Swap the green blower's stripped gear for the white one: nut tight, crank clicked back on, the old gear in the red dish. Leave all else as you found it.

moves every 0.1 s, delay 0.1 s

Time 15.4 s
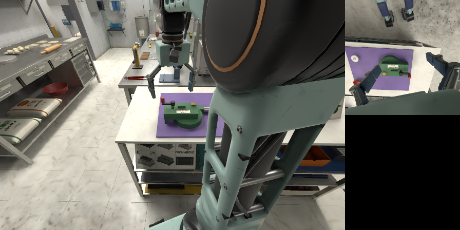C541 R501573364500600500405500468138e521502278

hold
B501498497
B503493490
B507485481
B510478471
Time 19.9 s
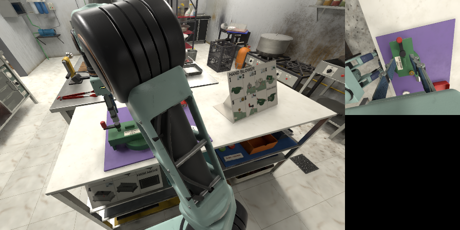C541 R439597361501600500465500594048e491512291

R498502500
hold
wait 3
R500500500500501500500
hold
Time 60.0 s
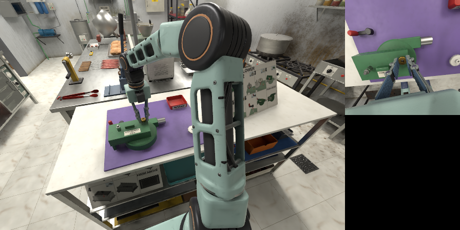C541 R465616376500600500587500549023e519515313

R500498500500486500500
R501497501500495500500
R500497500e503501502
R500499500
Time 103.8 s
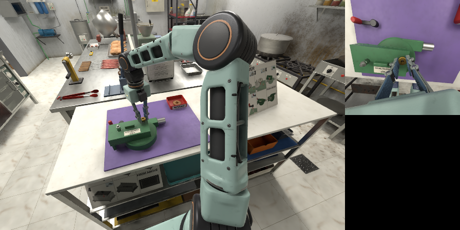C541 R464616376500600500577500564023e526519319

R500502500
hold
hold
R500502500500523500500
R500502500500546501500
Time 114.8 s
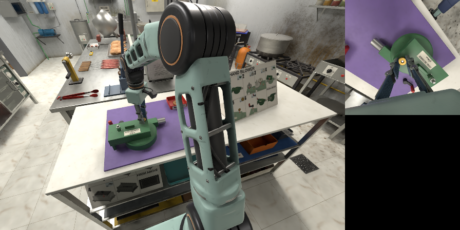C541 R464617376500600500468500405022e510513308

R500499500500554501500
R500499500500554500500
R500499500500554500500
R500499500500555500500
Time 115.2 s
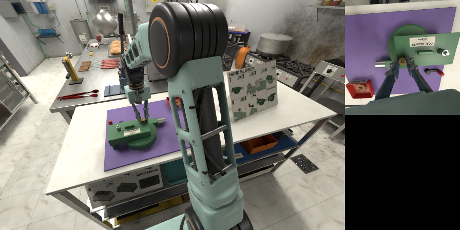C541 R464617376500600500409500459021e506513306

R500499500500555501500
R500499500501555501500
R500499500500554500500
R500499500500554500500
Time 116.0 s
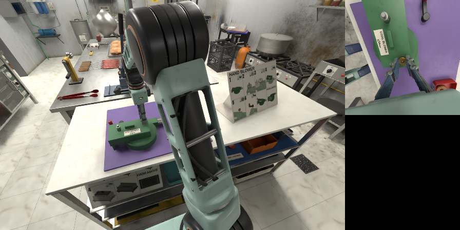C541 R464617376500600500469500595021e499513302

R500499500500554500500
R500499500500554500500
R500499500500553500500
R500499500500542500500
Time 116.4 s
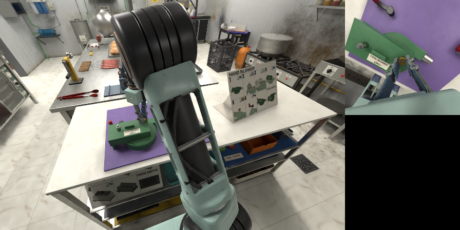C541 R464617376500600500548500588021e495514300

R500499500500529500500
R500499500500521500500
R500499500500520500500
R500500499500520500500e481505491
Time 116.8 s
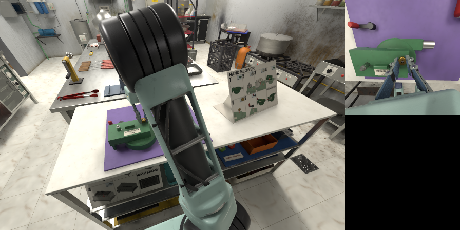C541 R464617376500600500584500554021e493514299

R500499500500515500500e474507488
R499499500500507500500
hold
hold
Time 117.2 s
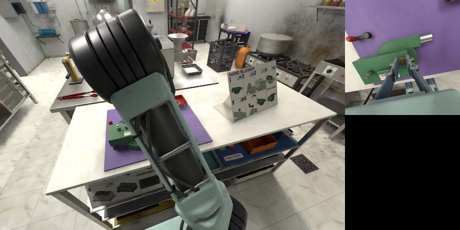C541 R465618376500600500594500534021e486517296

R500499500500500500513
hold
hold
hold
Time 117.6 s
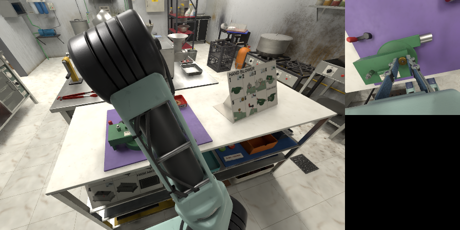C541 R464617376500600500594500534033e486517296

R500501499500487500500
R500500499500465500500
R500500500500451500500
R500500501501447500500
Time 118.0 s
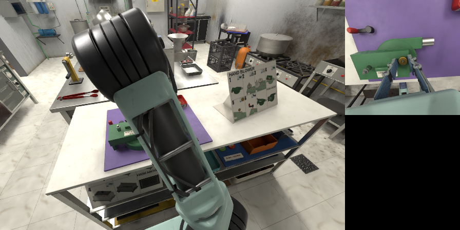C541 R464617376500600500583500556035e487516297

R500500500501445500500
R500499500500446500500
R500500500500446500500
R500500500500445499500
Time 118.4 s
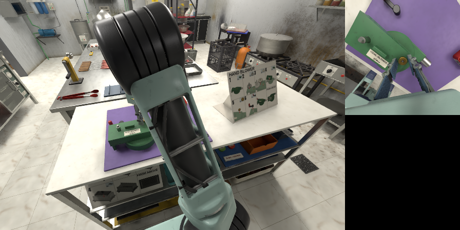C541 R464617376500600500516500599035e492514299

R500500500500445499500
R500500501500446500500
R501500500500446500500
R500500500500446500500
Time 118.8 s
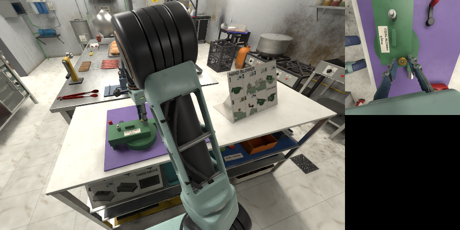C541 R464617376500600500437500578035e497514301

R500500500500445500500
R500500500500446500500
R500500500500446500500
R500500500500446499500
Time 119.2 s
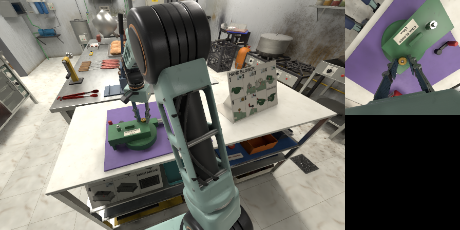C541 R464617376500600500400500507035e501513303

R500500500500446499500
R500500500500445500500
R500500500500446500500
R500500500500446500500
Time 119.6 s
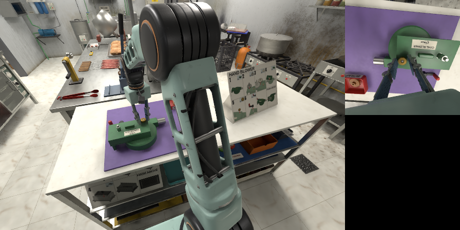C541 R464617376500600500428500431035e504513305

R500500500500446499500
R500500500500446499500
R500500500500445500500
R501500500500445500500
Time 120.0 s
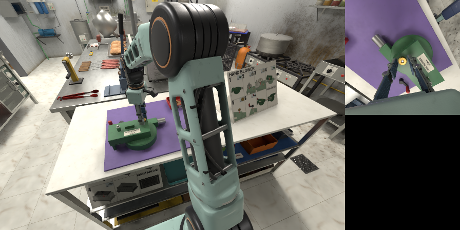C541 R464617376500600500501500400035e507513307

R500500500500446500500
R500501500500446500500
R500500500500446499500
R500500500500445499500
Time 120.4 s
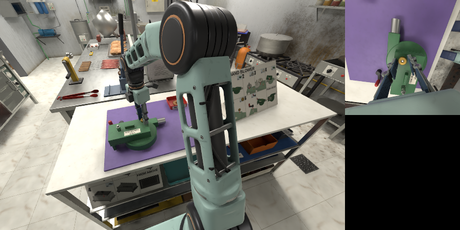C541 R464617376500600500575500434035e511514309

R500500500500445500500
R501500500500445500500e507501503
R500500500500453500500
R499500500500466500500
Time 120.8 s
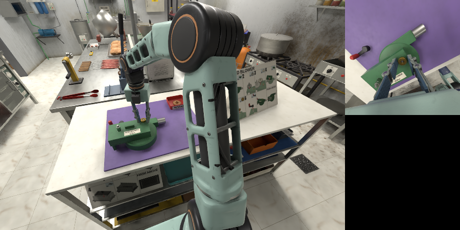C541 R464617376500600500599500510035e515514311

R500500500500476500500
R500500500500479500500
R501502500500479499500e516506512
R500501500500483500500e524509518
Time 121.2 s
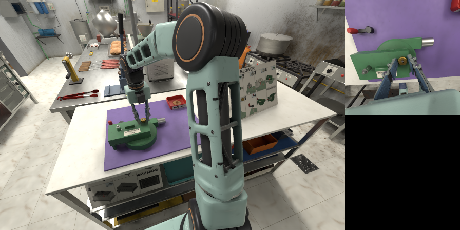C541 R464617376500600500585500552035e517515312

hold
R500499500
R499500499500500500500
R500500500
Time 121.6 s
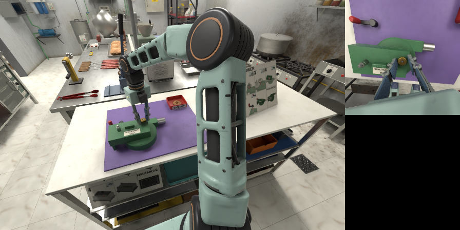C541 R464618376500600500577500564035e523517317

R500500500500500500465
hold
hold
hold
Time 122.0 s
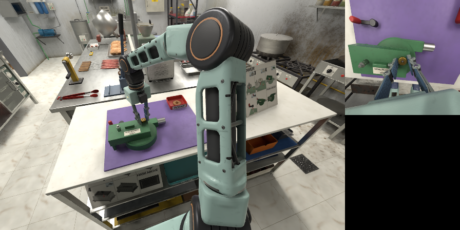C541 R464618376500600500576500564026e523517317

hold
hold
R500500500500511500500
R500500500500532500500
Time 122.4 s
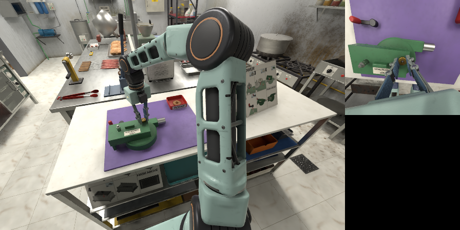C541 R464618376500600500576500564023e523517317

R500500500500548500500
R500500500500554500500
R500500500500554501500
R500500500500555501500
